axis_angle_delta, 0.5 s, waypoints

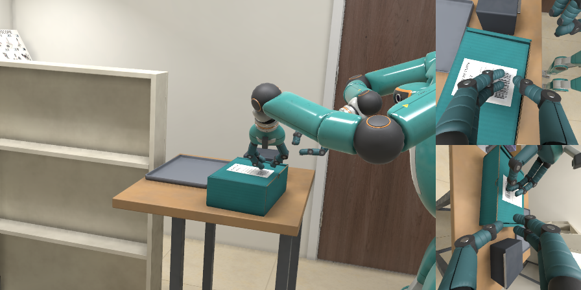R 426 92 141, 70 48 -54, 58 7 81, 16, tips 0 -17 145, 12 16 147, -12 16 146. L 493 197 108, 9 -58 -81, -99 -15 0, 13, tips 0 16 145, 12 -14 147, -12 -14 146. Base. Camera 181 1439 447, 34 -91 -23, -93 -36 5

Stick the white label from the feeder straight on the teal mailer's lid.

right position: 0.0 0.1 -0.1; gripper: 1.6; thumb: 0.0 0.0 0.0; index: 0.0 0.1 0.0; middle: 0.0 0.0 0.0
left position: -1.9 0.0 -0.9; rotation: -0.28 -0.74 -0.62 0.2; gripper: 1.3; thumb: 0.0 0.0 0.0; index: 0.0 0.0 0.0; middle: 0.0 0.0 0.0
base: 0.0 0.0 0.0
